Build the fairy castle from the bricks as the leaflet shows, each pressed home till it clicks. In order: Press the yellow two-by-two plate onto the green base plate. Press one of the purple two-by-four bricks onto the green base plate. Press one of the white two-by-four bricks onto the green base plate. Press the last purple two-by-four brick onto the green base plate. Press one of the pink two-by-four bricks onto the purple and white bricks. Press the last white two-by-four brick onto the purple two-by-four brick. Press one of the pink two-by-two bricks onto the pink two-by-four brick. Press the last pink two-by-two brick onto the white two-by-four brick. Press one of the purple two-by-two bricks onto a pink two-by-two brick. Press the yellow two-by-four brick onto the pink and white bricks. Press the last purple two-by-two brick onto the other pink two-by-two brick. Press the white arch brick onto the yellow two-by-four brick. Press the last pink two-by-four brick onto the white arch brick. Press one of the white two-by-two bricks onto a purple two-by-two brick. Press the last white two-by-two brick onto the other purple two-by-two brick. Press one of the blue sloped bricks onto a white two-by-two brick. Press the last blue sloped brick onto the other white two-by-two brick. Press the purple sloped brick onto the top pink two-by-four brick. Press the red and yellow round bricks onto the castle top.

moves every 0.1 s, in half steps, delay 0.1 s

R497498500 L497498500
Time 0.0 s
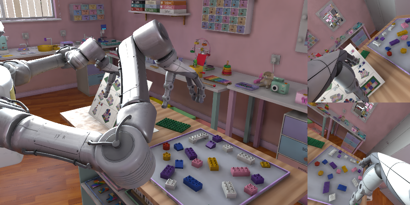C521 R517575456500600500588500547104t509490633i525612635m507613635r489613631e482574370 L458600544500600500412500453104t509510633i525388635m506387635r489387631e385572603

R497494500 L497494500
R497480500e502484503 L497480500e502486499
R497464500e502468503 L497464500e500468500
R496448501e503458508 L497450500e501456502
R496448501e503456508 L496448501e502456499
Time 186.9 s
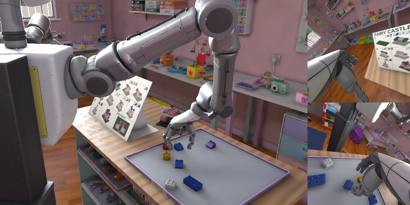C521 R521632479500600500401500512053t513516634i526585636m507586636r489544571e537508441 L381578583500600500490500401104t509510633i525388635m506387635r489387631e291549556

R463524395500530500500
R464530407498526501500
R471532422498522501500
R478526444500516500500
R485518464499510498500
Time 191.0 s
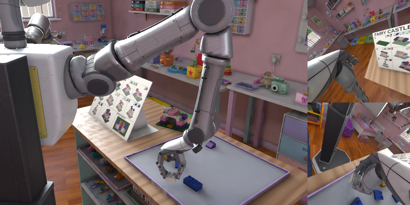C521 R511642452500600500408500540025t515527634i528567636m509569635r489545561e534507432 L381578583500600500490500401104t509510633i525388635m506387635r489387631e291549556

R499498498t506544480
Rt507545480
R500492503500502500500t507545480
R503482508500504500500t507545480
R514472525500512500500t507545480i493476490
R529466548500522500500t507545480
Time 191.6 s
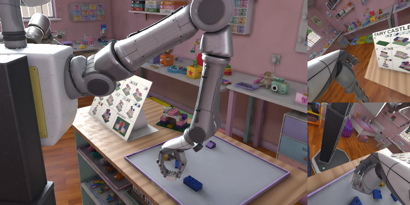C521 R512640453500600500409500541025t515527634i528567636m509569635r489546560e533505432 L381578583500600500490500401104t509510633i525388635m506387635r489387631e291549556

R539468568502532499500t507545480
R546474581502538499500t507544480
R547480585502540499500t507545480
R546482588502540499500t507545480
R544484587502540499500t507545480
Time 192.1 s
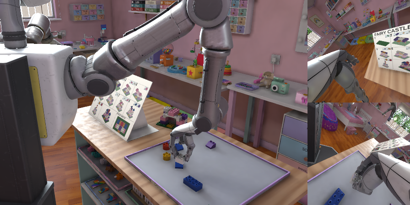C521 R522633471500600499424500564025t515527634i523568636m508569635r489546560e530502431 L381578583500600500490500401104t509510633i525388635m506387635r489387631e291549556

R541486587502540499500t507544480
R536486588502540499500t507544480
R535484589502540499500t507544480
R531484590502540499500t507545480
R527486592503540498500t507545480i499475490
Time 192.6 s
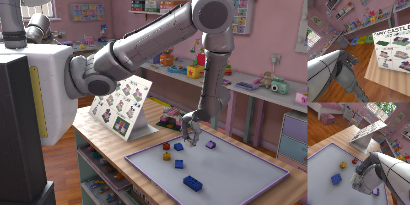C521 R533630494499600499451501587025t515527634i523568636m508569635r489546560e533505432 L381578583500600500490500401104t509510633i525388635m506387635r489387631e291549556

R522486591503538498500t506544480
R518484590502538499500t506544480
R514484588500538497500t506545480i495477490
R509484588500536497500t507545480e529566498
R506482591502538499500t507545480e529558521
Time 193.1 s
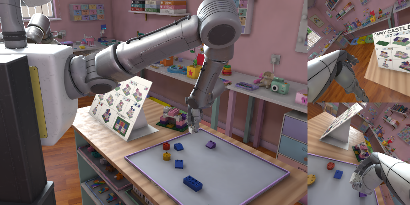C521 R539627517499600499483500599025t515527634i527568636m508569635r489546560e538515431 L381578583500600500490500401104t509510633i525388635m506387635r489387631e291549556

R505482592502538499500t507544480
R500482596500538497500t507545480
R495482599500540497500t507545480
R491486600502540499500t507545480
R489490598502540499500t507545480
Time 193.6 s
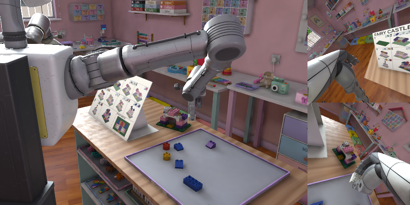C521 R540623542499600499518501598025t515527634i526568636m508569635r489546560e544525443 L381578583500600500490500401104t509510633i525388635m506387635r489387631e291549556

R487498598500540497500t507545480
R484506598500538497500t507545480e505516619
R483516593500536497500t507545480e497516622
R485520579500532497500t507545480e493518606
R488520560500526497500t507545480e490518586
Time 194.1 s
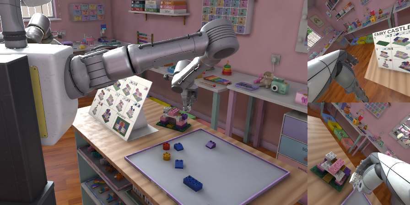C521 R537624568499600499550501586025t515527634i526568636m508569635r489546560e547529470 L381578583500600500490500401104t509510633i525388635m506387635r489387631e291549556

R491514537502516499500t507545480e490514560
R493506520502508499500t507545480
R496502508502504499500t507545480
R497500502t507545480
Rt507545480
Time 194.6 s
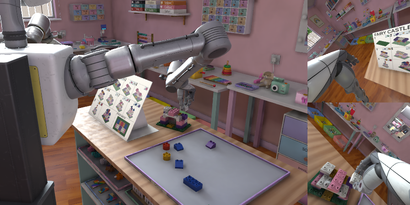C521 R536628577499600500562500579025t515527634i526568636m508569635r489546560e545532483 L381578583500600500490500401104t509510633i525388635m506387635r489387631e291549556

Rt507545480
Rt507545480
Rt507545480
Rt507545480
R499498498t507545480
R499506498500498500500t507545480
R496516498500494500500t508545480
R496524498t508545480
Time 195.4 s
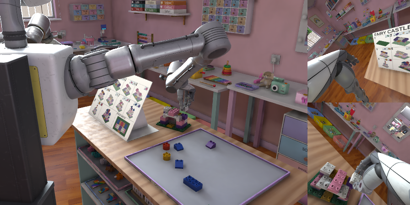C521 R536629578500600500562500579025t515527634i526568636m508569635r489546560e545533484 L381578583500600500490500401104t509510633i525388635m506387635r489387631e291549556

R496524498t508545480
R499516498t508545480
R499510498t508545480
R497504500t508545480
Rt508545480i496477491
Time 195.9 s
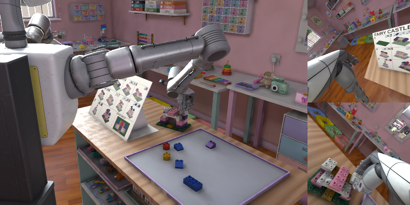C521 R536634578500600500560500580025t515527634i526568636m508569635r489546560e545535485 L381578583500600500490500401104t509510633i525388635m506387635r489387631e291549556

Rt508545480
Rt508545480
Rt508545480
R499508498t508545480
R498516497t508545480
R498522497t508545480
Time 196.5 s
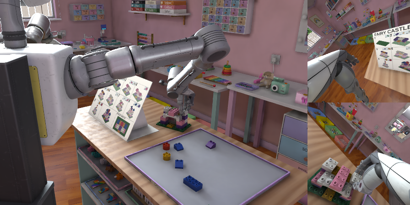C521 R535635578500600500560500580025t515527634i526568636m508569635r489546560e545536486 L381578583500600500490500401104t509510633i525388635m506387635r489387631e291549556

R499526498
R499526498t506544480i496476490
Rt506544480
Rt506544480
R498526497t506545481
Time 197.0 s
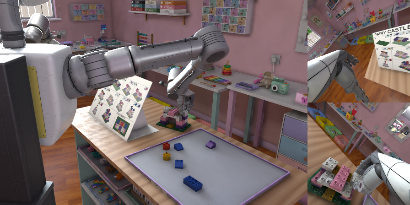C521 R536636578500600501560499580025t515527634i525567635m508568634r489546560e545537486 L380578583500600500490500401104t509510633i525388635m506387635r489387631e291549556

R498524497t505541485i497479492m498482492
R498516497t502520495i499490497m499492497
R498504497t500499500i499500500m500499500
R498500497i500501500m500501500
R498500497
R496498495t500501500i500501500m500501500
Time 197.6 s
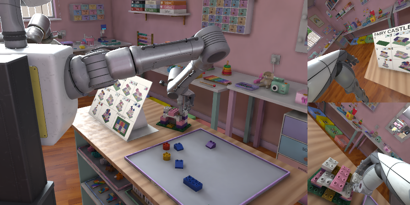C521 R536636578499600500560500580029t514524634i525569636m508570635r489546560e545536486 L381578583500600500490500401104t509510633i525388635m506387635r489387631e291549556

Rt500500499i500502500m500502500
R498492497t499496500i500507500m500506500r500499502
R498484497t499494500i500512500m500510500r500499505
R497474500m499510500r500499506
R497466500t500498500m499506501r500499506
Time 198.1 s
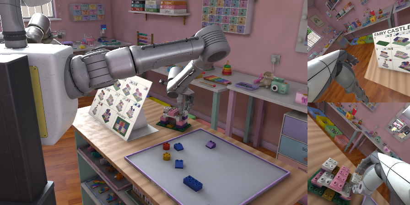C521 R535634578499600500560500580042t514520634i525579636m508578635r489545564e545536485 L381578583500600500490500401104t509510633i525388635m506387635r489387631e291549556

R499468498t500501500r500499505e496482501
R498476497r500499504
R498486497r500499503
hold
hold
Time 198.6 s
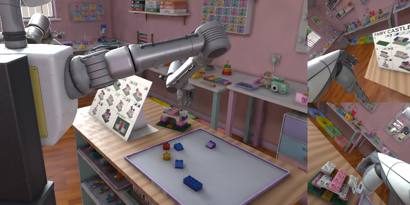C521 R535628578500600500560500580046t514520634i525582636m507582636r489543571e545532483 L381578583500600500490500401104t509510633i525388635m506387635r489387631e291549556

hold
Rt500498500i500502500m500498499
Rt499491502i498511502m499484491
Rt497480501i495521501m498472474
Rt496475499i494525498m499469457
Rt497480498i493518497m502484459
Rm501494474
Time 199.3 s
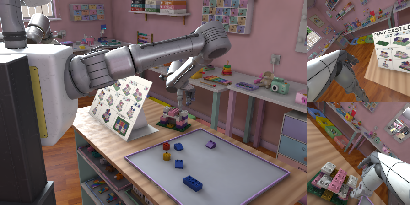C521 R536628578500600500560500580060t510501635i521603637m505553608r489543571e545532483 L381578583500600500490500401104t509510633i525388635m506387635r489387631e291549556

Rm500498491
Rm500499496
Rt500499500
hold
hold
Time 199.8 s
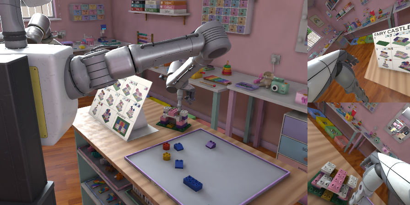C521 R536628578500600500560500580073t509490633i516612634m506547581r489543571e545532483 L381578583500600500490500401104t509510633i525388635m506387635r489387631e291549556

R500488493t501504501i500494501
R507478482500502500500t501508501i500491501
R517472460500508500500t502510501i500489501
R529474435499512498500t502509500i500490500
R535480413499516498500t501504499i500490500
